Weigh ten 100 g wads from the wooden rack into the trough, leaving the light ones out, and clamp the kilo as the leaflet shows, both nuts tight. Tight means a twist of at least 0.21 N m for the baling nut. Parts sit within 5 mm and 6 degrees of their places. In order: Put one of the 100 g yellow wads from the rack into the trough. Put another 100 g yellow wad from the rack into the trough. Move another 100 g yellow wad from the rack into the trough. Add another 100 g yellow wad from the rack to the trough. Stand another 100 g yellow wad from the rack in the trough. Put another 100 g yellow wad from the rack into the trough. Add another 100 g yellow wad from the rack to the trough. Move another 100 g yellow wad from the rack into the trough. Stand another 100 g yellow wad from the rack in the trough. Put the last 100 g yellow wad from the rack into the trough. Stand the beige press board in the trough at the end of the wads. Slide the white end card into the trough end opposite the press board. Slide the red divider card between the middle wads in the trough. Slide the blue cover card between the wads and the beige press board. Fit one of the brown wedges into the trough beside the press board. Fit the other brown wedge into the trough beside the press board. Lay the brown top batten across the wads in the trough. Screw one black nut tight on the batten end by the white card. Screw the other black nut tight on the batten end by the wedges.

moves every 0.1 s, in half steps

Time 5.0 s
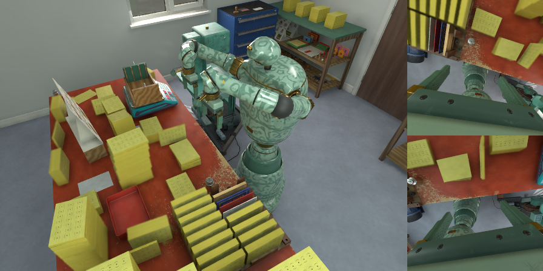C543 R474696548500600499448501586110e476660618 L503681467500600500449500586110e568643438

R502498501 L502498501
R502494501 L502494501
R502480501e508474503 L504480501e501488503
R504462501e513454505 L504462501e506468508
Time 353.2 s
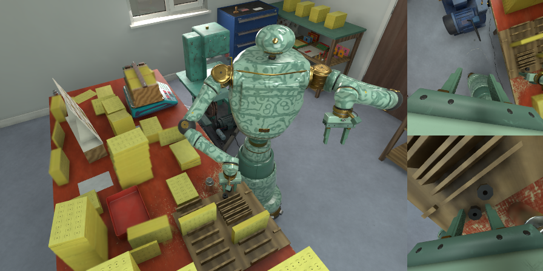C543 R523786444500600501400500494046e471707488 L629691435498597475400500510058e694664471

hold
R500498500498500499460
R500498500498500499460
R499498502500500500466
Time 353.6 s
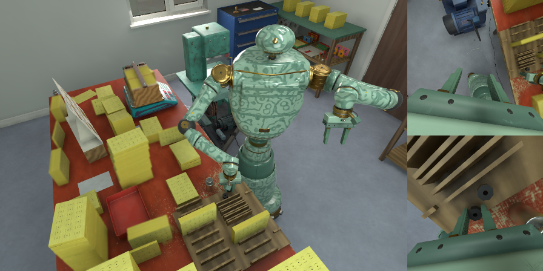C543 R523786444500600500400500494027e471707488 L629691435498597475400500510058e694664471

hold
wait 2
R500492500
R500454500
R500412500500498500500
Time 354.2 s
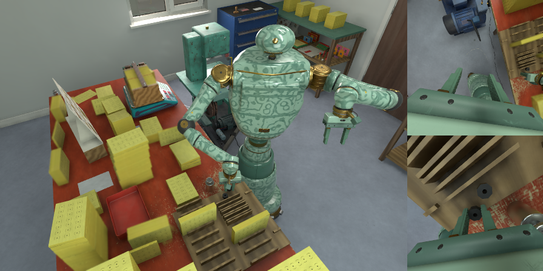C543 R523782444500600500400500494027e470705488 L629691435498597475400500510058e694664471

R499390502502488501500
R499388502502474501500
R499390502502466501500
R495390502502464501500
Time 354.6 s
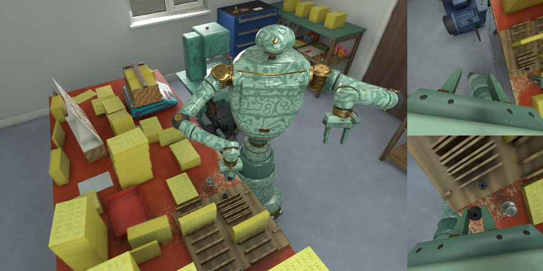C543 R523758444500600500402500478027e464694485 L629691435498597475400500510058e694664471

R487392508502464501500
R476398515502464501500
R465402522502464501500
R457404525502464501500
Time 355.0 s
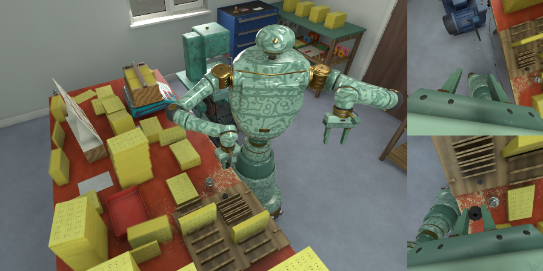C543 R518736447500600500412500453027e458681487 L629691435498597475400500510058e694664471

R454406529501464503500
R452406528501464503500
R452406528502464501500
R457412525502466501500
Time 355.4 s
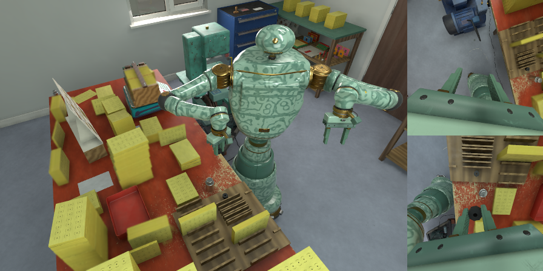C543 R508716452500600499427500431027e450670495 L629691435498597475400500510058e694664471

R473444516502478501500
R489480507
hold
hold
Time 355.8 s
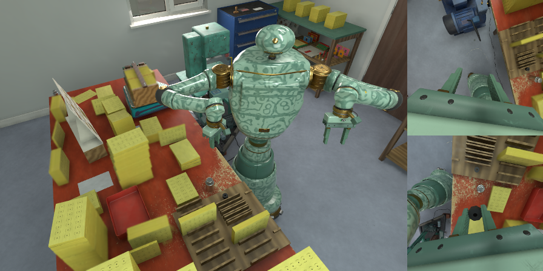C543 R505709454500600500434500425027e448666497 L629691435498597475400500510058e694664471

hold
B499497496
B496492487
B492486478
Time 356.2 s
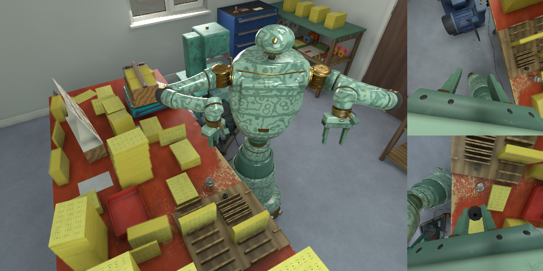C543 R502709456499600501433500426027e446666500 L626691435497597476401500511058e691664470

B489481469
B487475461
B484471453
B481467446
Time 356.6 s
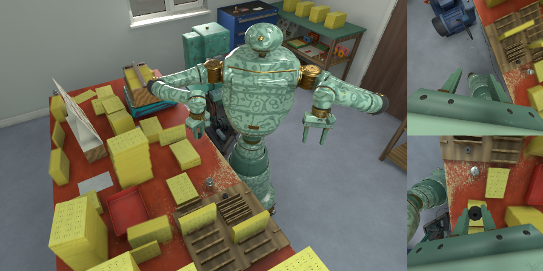C543 R486709469499600500426500433027e432666523 L607691436495597476402500521058e673664464

B479463441
B478460437
B477459433
B476458431
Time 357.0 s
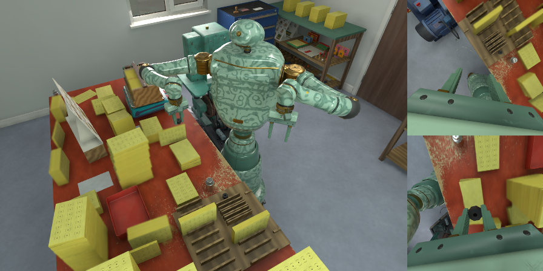C543 R456709503500600500414500449027e416666562 L567691445490597477409500540058e641664459

B475457431
B475458432
B477460435
B478461438
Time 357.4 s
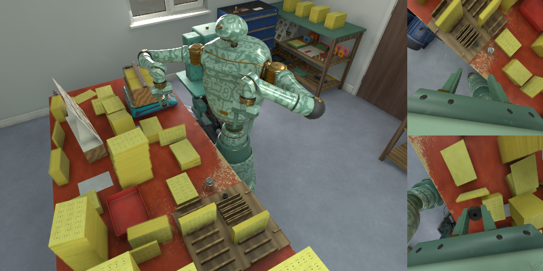C543 R434709542500600500405500468027e407666607 L531691463486597480419500558058e606664461

B480464442
B482468448
B485472455
B488477463
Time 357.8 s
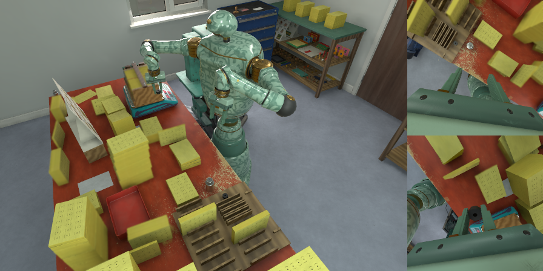C543 R422709574500600500401500483027e406666643 L506691481483597482429500570058e580664467

B491482472
B493488481
B496494490
hold
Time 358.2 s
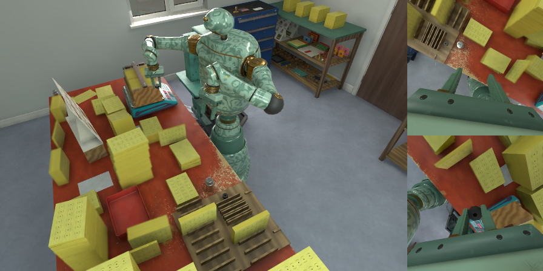C543 R419709587500600500401500489027e407666657 L497691489482597483433500575058e570664470

hold
hold
hold
hold
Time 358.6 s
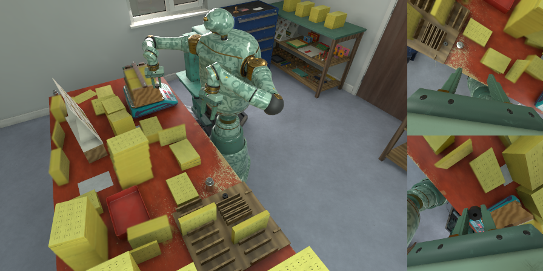C543 R419709587500600501401500490027e407666657 L497691488482597483433500575058e570664470

hold
hold
hold
hold
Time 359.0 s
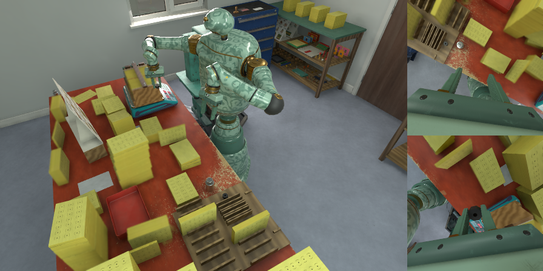C543 R420709587500600501401500490027e407666657 L497691488482597484433500575058e570664470

R488500515500466500500
R476500526500434500500
R472498533498422499500
R472498533500420500500
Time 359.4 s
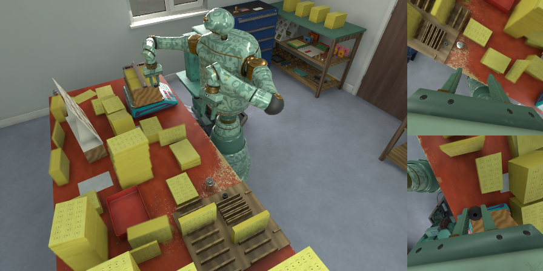C543 R415709591500600500412500452027e409668662 L497691488482597484433500575058e570664470

R472500533499420502500
R472500531499420502500
R472500533500422500500
R472500533500422500500
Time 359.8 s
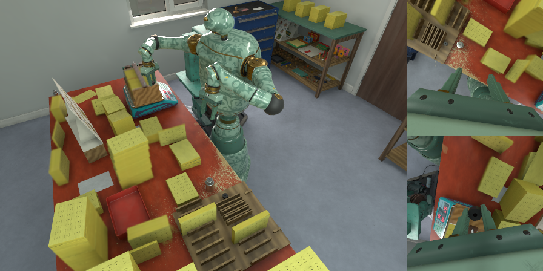C543 R409709598500600500454500411027e411670669 L498691488482597484433500575058e570664470

R472498533500420500500
R472498533499420502500
R472500531499420502500
R472500531500420500500
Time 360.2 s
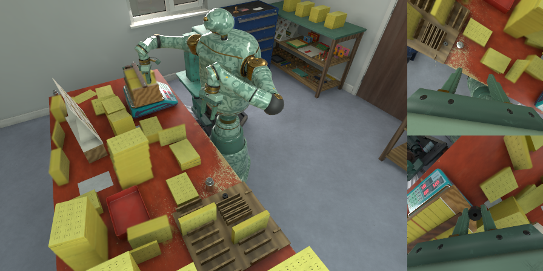C543 R404709604500600499505499400027e414671675 L497691488482597484433500575058e570664470

R472500533500420500500
R472498533499422502500
R475498529499426502500
R478500528500430500500
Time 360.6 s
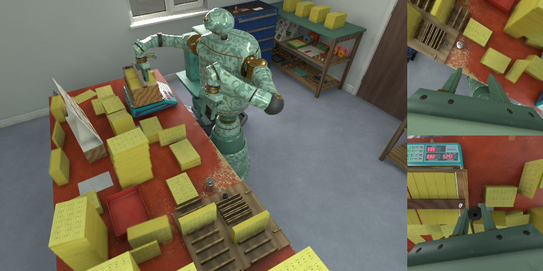C543 R397709612500600499565499424027e417671680 L497691488482597484433500575058e570664470

R476500526502434501500
R476498526501436503500
R478500526500436500500
R481500525500440500500
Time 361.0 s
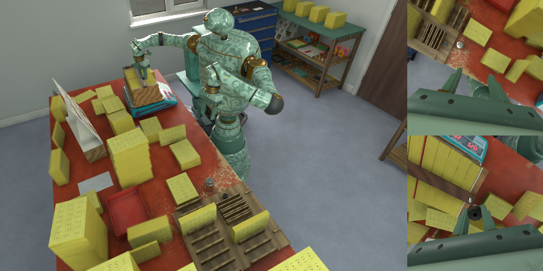C543 R392709618500600500593500464027e419670683 L497691488482597484433500575058e570664470

R488498515500462500500
R496498505
hold
R500500500
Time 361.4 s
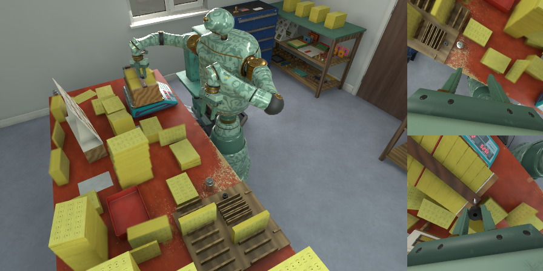C543 R390709620500600500598500480027e420669684 L497691488482597483433500575058e570664470

R501504503
R501530504
R502554505
R502548505
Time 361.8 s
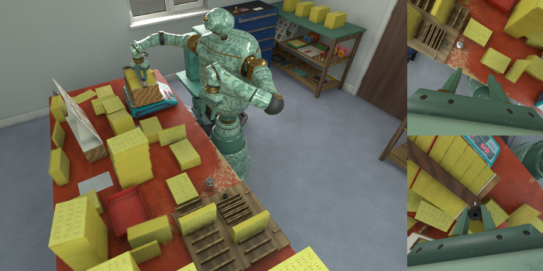C543 R390715620501600500598500479027e421670685 L498691488482597483433500575058e570664470

R501530503
R500518500
R500514500
R501508503500498500500
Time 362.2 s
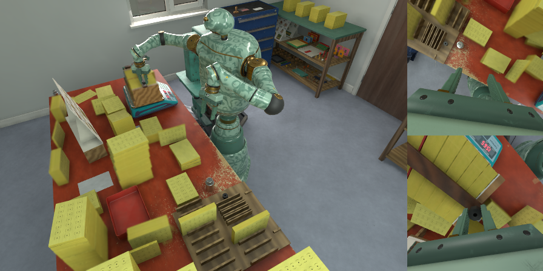C543 R390720621500600500598500479027e421670686 L498691488482597483433500575058e570664470

hold
hold
R500508500
R500514500500508500500
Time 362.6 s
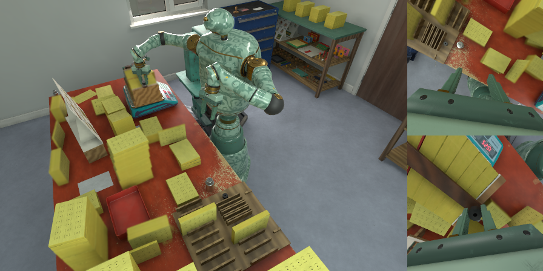C543 R390722621500600500598500480027e421670686 L498691488482597483433500575058e570664470

R502510501500546500500
R501506503500588500500
R501506503500606500500
R502506501500610500500
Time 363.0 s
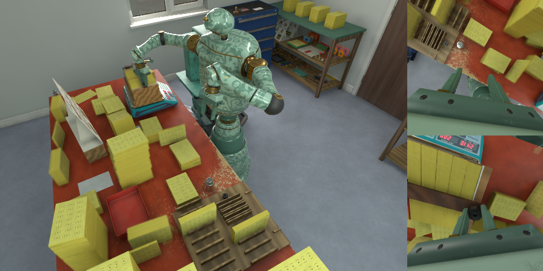C543 R391722620500600500574500433027e422670686 L498691488482597484433500575058e570664470

R502506501500612500500
R502506501500612500500
R502506501501612498500
R500506500501612498500
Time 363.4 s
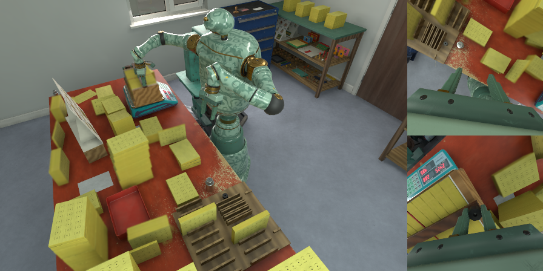C543 R391722620500600500501500400027e421670686 L498691488482597484433500575058e570664470

R500506500501610498500
R500506500501610498500
R500506500501612498500
R500506500501612498500
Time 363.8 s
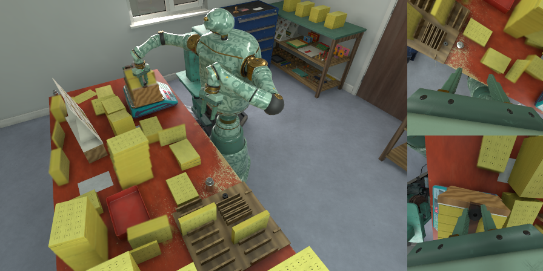C543 R391722620500600500427500431027e421670686 L498691488481597483433500575058e570664470

R499506502501612498500
R499506502501612498500
R499506502501612498500
R499506502501610498500
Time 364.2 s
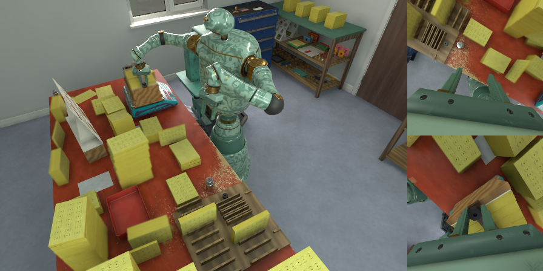C543 R390722620500600500400500508027e421670685 L498691488481597484433500575058e570664470

R499506502501610498500
R499506502501612498500
R499506502501612498500
R499506502501612498500
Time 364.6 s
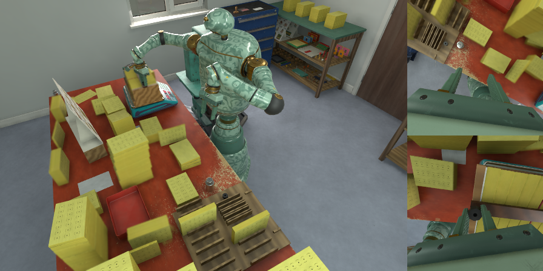C543 R390722620500600500430500571027e421669685 L498691488481597483433500575058e570664470

R499506504499612497500
R499506504498610499500
R499506504501610498500
R499506504501612498500
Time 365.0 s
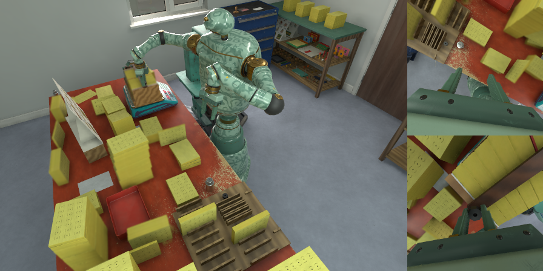C543 R390722620500600500515500599027e421669686 L498691488481597484433500575058e570664470

R499506504500612500500
R499506504500604500500
R499506502500566500500
hold
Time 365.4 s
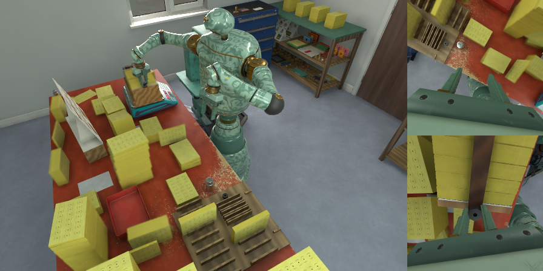C543 R390722620500600500574500567027e421669686 L498691488481597484433500575058e570664470

R499506502
hold
R499500502
hold
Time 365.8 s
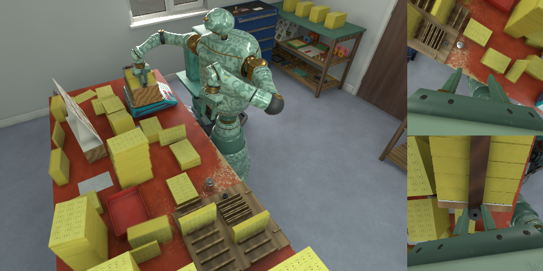C543 R390722620500600500575500566027e421669686 L498691488482597484433500575058e570664470

hold
hold
R500500500
hold
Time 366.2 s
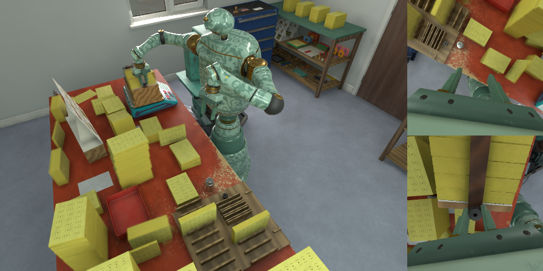C543 R390722620500600500576500566027e421669686 L498691488482597483433500575058e570664470

hold
hold
R500500500500500500511
hold
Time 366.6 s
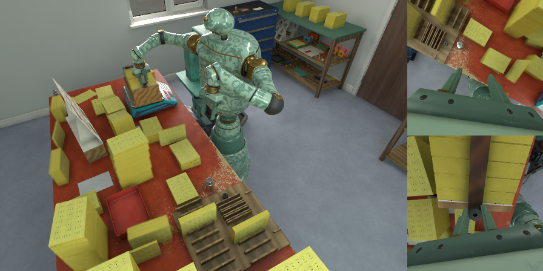C543 R390722620500600500576500566035e421669686 L498691488482597483433500575058e570664470

hold
R501500503500470500500
R501504503500424500500
R499504502500396500500
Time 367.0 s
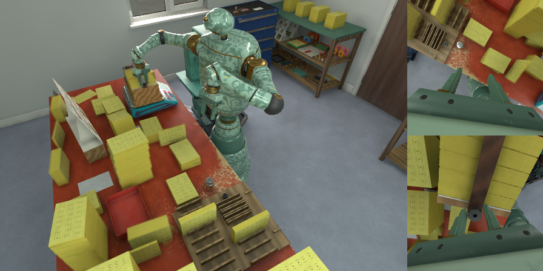C543 R390723621500600500556500583038e421669686 L498691488482597483433500575058e570664470

R500502500500388500500
R500500500500386500500
R502500501500386500500
R502498501500386500500
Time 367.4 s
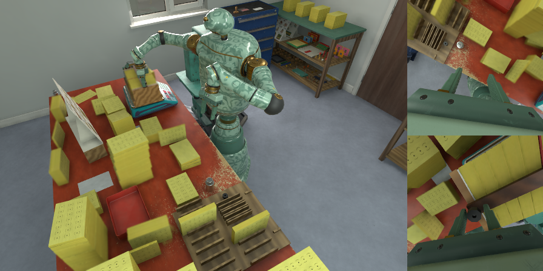C543 R390723621500600500475500597038e421669686 L497691488482597483433500575058e570664470

R502498501500386500500
R500500500500386500500
R500500500502386501500
R500498500501386503500
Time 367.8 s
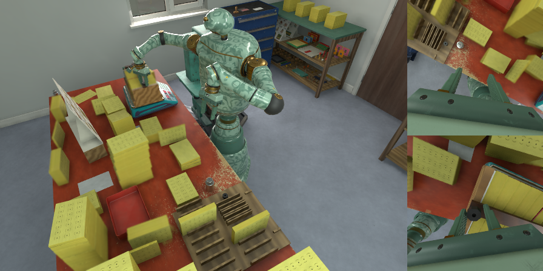C543 R390723621500600500410500544038e421670686 L497691488482597483433500575058e570664470

R500498500499386502500
R502498501500386500500
R502500501500386500500
R500500500500386500500
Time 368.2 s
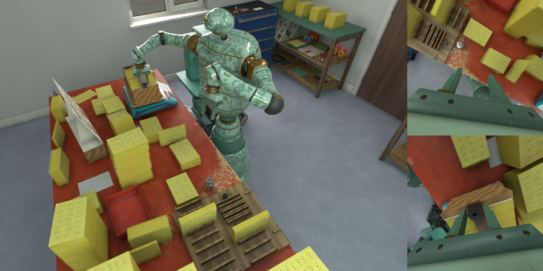C543 R390723620500600500408500461038e422670686 L498691488482597483433500575058e570664470

R500498500500386500500
R500498500500386500500
R500498500499386502500
R502500501499386502500
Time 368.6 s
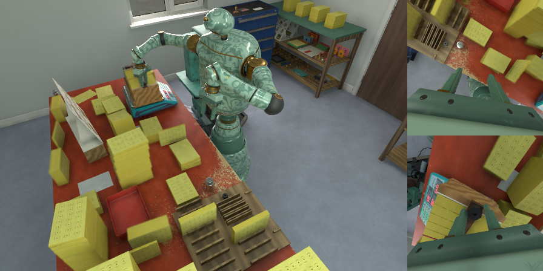C543 R390723620500600499469499405038e422671686 L497691488482597483433500575058e570664470

R502500501499386502500
R500498500500386500500
R500498500502386501500
R500498500500416500500
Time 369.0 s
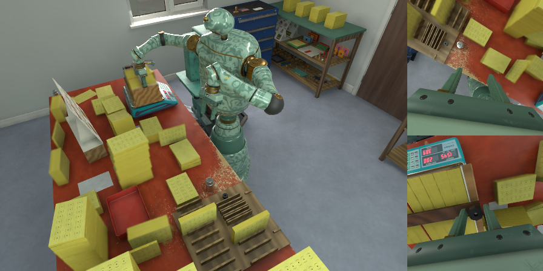C543 R390723620500600499542500409038e422671686 L498691488482597483433500575058e570664470

R502500501500462500462
hold
hold
hold
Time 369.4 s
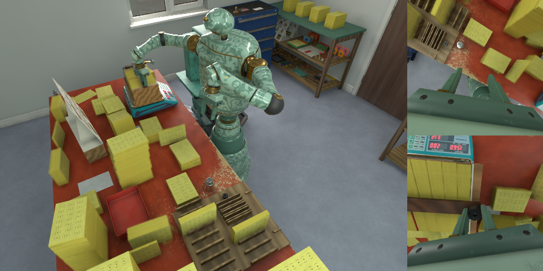C543 R390723620500600499565499424027e422671686 L498691488482597484433500575058e570664470

hold
R499500502499530502500
R499500502500576500500
R499500502500606500500
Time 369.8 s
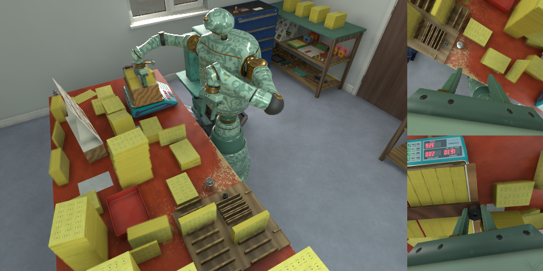C543 R390723620500600499552499415027e422671686 L498691488482597484433500575058e570664470

R499500502500614500500
R499500502500614500500
R499500502500614500500
R499500502500614500500
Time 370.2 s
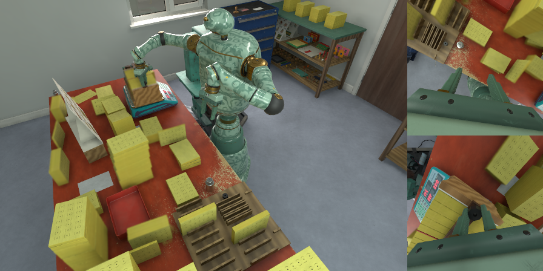C543 R390723620499600499461499408027e422671686 L498691488482597484433500575058e570664470

R499500502500614500500
R499500502500614500500
R499500502500614500500
R499500502500614500500
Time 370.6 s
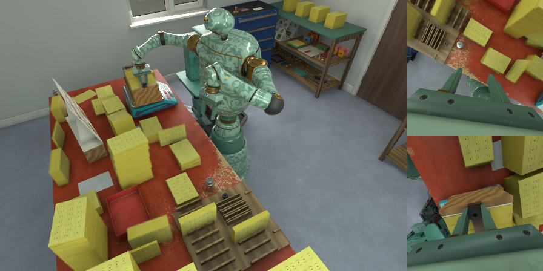C543 R390723620499600500405499469027e421670686 L498691488482597483433500575058e570664470

R499500502500614500500
R499500502498614499500
R499500502498616499500
R499500502498616499500
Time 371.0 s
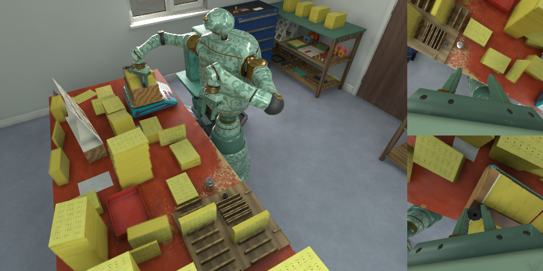C543 R390723620499600501415499552027e421670686 L498691488482597484433500575058e570664470

R499500502498614499500
R499500502498614499500
R499500502498614499500
R499500502498614499500
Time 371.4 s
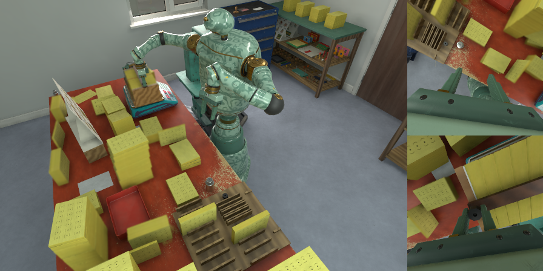C543 R391723620500600501483499599027e421670686 L498691488482597484433500575058e570664470

R499500502498614499500
R499500502498614499500
R499500502498614499500
R499500502498584499500
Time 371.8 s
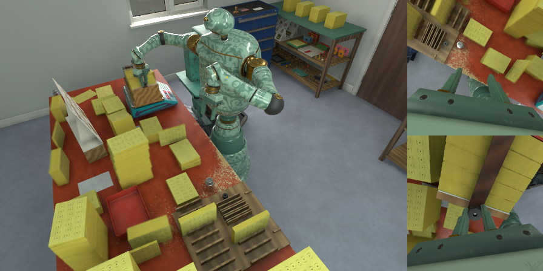C543 R391723620501600500564499577027e421669686 L498691488482597484433500575058e570664470

R499500502498538499500
hold
hold
R499500502500500500500
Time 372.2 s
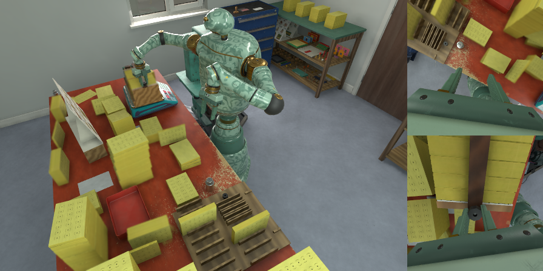C543 R391723620501600500576499565027e421669686 L498691488482597484433500575058e570664470

hold
hold
hold
R499500502500498500511
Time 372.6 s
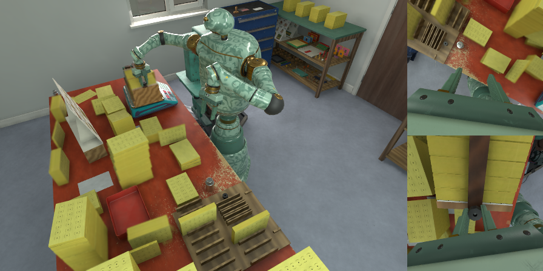C543 R391723620501600500576499565027e421669686 L498691488482597484433500575058e570664470

hold
hold
hold
R503498499500494500500
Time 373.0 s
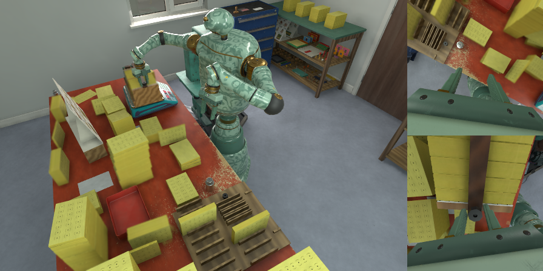C543 R390723620501600500576499565038e421669686 L497691488482597483433500575058e570664470

R502498501498456499500
R499500502497412501500
R499500502497392501500
R500500500500386500500
